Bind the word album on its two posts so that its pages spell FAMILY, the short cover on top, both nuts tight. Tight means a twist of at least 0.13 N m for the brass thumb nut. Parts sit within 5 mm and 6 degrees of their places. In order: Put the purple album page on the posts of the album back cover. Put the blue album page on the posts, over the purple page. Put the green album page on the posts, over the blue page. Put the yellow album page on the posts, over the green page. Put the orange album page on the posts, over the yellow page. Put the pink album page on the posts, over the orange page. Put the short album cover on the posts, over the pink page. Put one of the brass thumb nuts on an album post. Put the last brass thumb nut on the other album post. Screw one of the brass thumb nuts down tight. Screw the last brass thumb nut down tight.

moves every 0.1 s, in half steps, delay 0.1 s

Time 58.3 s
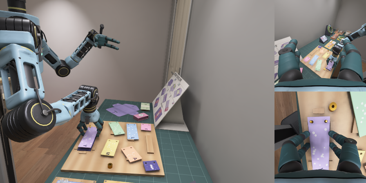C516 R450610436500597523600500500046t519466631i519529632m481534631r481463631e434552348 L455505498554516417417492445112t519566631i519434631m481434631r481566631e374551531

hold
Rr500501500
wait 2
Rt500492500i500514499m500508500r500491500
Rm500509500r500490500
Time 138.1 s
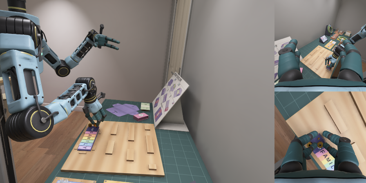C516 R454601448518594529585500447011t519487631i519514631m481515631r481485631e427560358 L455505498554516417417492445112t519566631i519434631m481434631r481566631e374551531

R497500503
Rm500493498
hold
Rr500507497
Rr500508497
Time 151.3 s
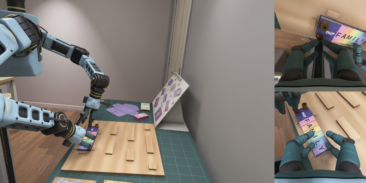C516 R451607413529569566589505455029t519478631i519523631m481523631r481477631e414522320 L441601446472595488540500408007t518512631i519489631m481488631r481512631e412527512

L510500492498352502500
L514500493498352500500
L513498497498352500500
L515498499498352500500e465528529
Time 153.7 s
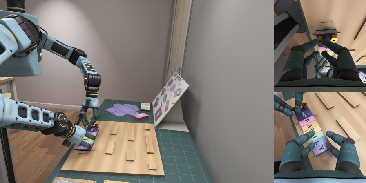C516 R451607413530569566589505455029t519478631i519523631m481523631r481477631e414522320 L444603444494596471598500480009t519512631i519487632m481488631r481512631e406530521

L487504512498658502500i500501499
L489504514498658502500i500502499
L492504517498658502500
Rm500497501 L494504517500656502500i500503499
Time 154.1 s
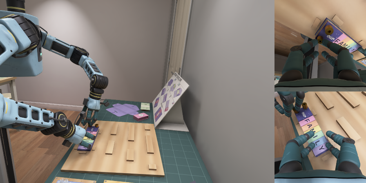C516 R451607413530569566589505455029t519478631i519523631m481523631r481477631e414522320 L441603446474595486547500412009t519512631i519487631m481488631r481512631e412527512

L498504518500656502500t499499501
L502504517502656502500
L507504516502658502500i500504499
L509504514502658502500
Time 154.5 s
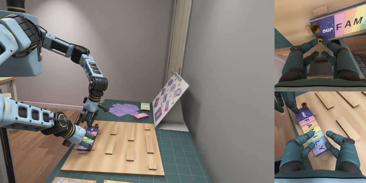C516 R451607413530569566589505455029t519478631i519523631m481522631r481477631e414522320 L441603449472595511463500407008t518511631i519487631m481488631r481512631e416524502

Rm500498500 L512504513502658502500
L514504509502658502500i500505499
L515506505502656500500t501500500
L516506503502656500500e503480515
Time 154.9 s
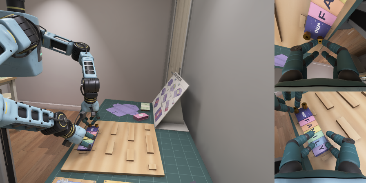C516 R451607413530569566589505455029t519478631i519523631m481522631r481477631e414523320 L443603451491595529405500468008t518511632i519487631m481488631r481512631e418519498

L515506499502656500500e500482527
L515506497502658500500e499480534
L512506492502658500500i500504499
L510506490502656500500
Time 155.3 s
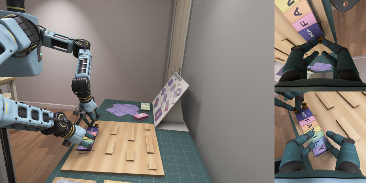C516 R451607413530569566589505455029t519478631i519523631m481523631r481477631e414522320 L446603451516595526414501552008t519512631i519488631m481488631r481512631e418515502

L506506489502638500500
L504506493502608500500t500499499e500462518
L503506495500570500500e503468507
L502506498500538500500
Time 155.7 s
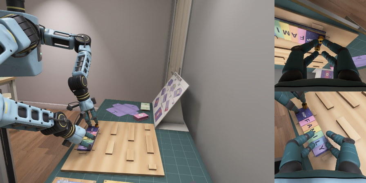C516 R450607413530569566589505455029t519478631i519523631m481523631r481477631e414522320 L448603449530595508476500597007t519512631i519489631m481488631r481512631e419508507

Rm500498500
hold
hold
Lt500499501i500503499
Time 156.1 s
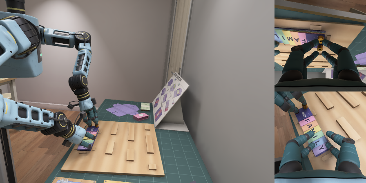C516 R451607413530569566589505455029t519478631i519523631m481523631r481477631e414523320 L448603448531595503492500600007t519512630i519489631m481488631r481512631e419505507

L500504502
L499496504500496500500
L501490504500488500500
L501488506500468500500
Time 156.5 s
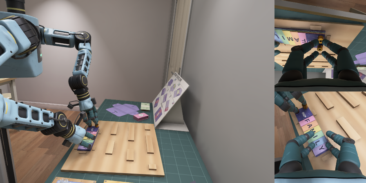C516 R451607413530569566589505455029t519478631i519523631m481523631r481477631e414523320 L448603448531595503492500600007t519512631i519489631m481488631r481512631e419505507

Rm500498500 L499490506500444500500i500501500
L496494509500410500500i500498501
L494498511500382500500t500501500i500497501
L491500512500364500500
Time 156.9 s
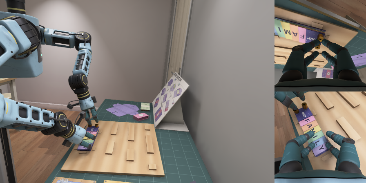C516 R451607413530569566589505455029t519478631i519523631m481523631r481477631e414523320 L448601449529595511465500594004t519511631i519491631m481488631r481512631e419506505

L487500512500356500500e495552474
L484500509500354500500e495548476
L482500508502352500500e492546480
L481502504502354500500
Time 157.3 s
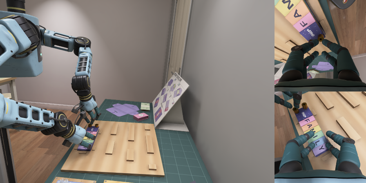C516 R451607413529569566589505455029t519478631i519523631m481523631r481477631e414522320 L446601451512595527409500542007t519512632i519489631m481488631r481512631e419514501

L482500500502354498500
L484500497500354498500
L485500493500352498500
L488500491500352500500
